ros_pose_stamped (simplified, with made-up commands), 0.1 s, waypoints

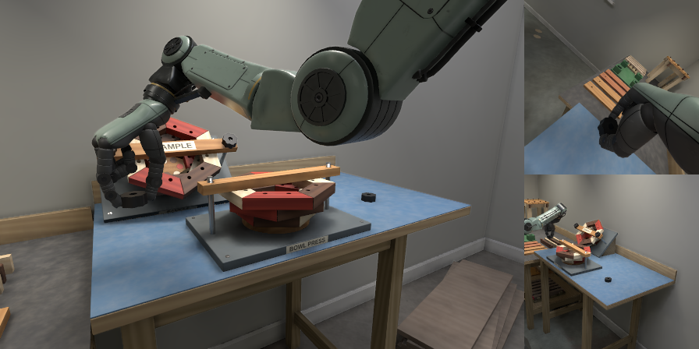R 322 555 140, 0 0 -100, -74 67 0, 20, tips 21 29 148, 21 83 150, 8 54 76, -13 52 68. Base. Camera -120 251 281, 96 17 -22, 17 -99 -1
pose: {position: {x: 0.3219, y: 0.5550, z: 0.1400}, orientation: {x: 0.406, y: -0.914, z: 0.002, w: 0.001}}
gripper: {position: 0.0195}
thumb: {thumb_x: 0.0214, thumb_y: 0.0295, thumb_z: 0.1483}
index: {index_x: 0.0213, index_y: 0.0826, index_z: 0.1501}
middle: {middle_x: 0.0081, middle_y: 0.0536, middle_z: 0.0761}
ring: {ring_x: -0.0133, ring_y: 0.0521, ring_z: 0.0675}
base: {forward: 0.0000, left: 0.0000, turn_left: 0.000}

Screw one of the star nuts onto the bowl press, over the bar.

pose: {position: {x: 0.3206, y: 0.5551, z: 0.1403}, orientation: {x: 0.412, y: -0.911, z: 0.001, w: -0.002}}
gripper: {position: 0.0046}
thumb: {thumb_x: 0.0257, thumb_y: 0.0702, thumb_z: 0.1328}
index: {index_x: 0.0268, index_y: 0.0438, index_z: 0.1345}
middle: {middle_x: 0.0081, middle_y: 0.0529, middle_z: 0.0767}
ring: {ring_x: -0.0133, ring_y: 0.0513, ring_z: 0.0679}
base: {forward: -0.0010, left: 0.0000, turn_left: 0.000}
